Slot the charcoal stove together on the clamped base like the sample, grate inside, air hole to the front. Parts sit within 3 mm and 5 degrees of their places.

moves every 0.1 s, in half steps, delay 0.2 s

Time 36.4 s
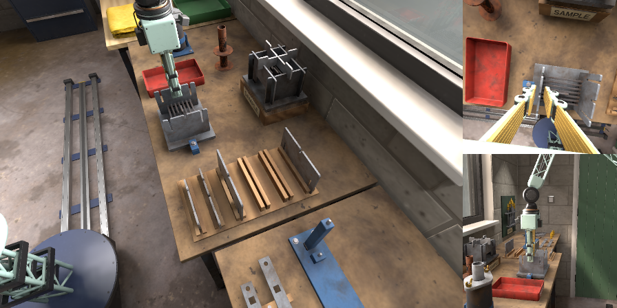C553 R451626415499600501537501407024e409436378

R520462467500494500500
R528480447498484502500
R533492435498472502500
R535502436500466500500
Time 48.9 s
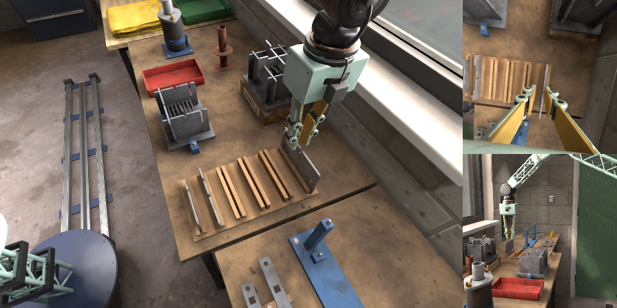C553 R543617352498600500593502536024e452462329

hold
hold
R500500500
hold
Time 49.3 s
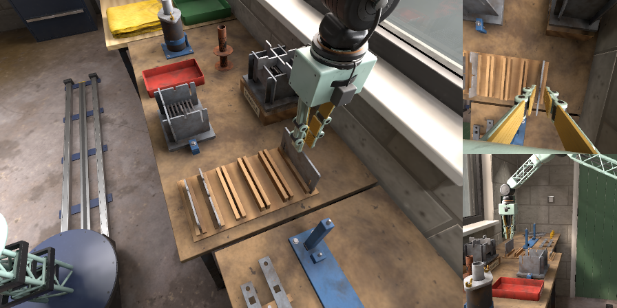C553 R546617351499600500593501536024e454464328

R500502500
R500508500
R500520500
R500534500
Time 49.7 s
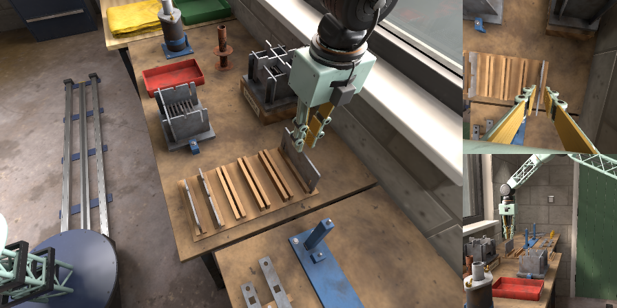C553 R546618351500600500593500536024e453464328

R500544500
R500544500
R500534500500498498500
R500522500
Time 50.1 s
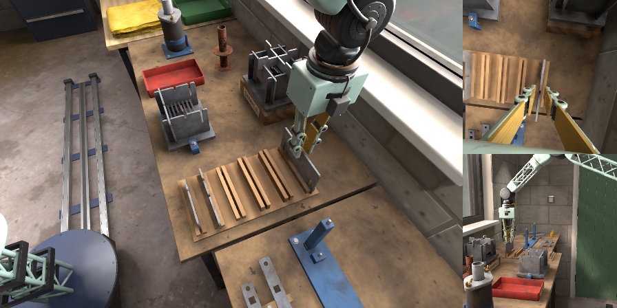C553 R546624351499600500593501536024e455468329

R500516500
hold
R500502500
R500498500500500500476
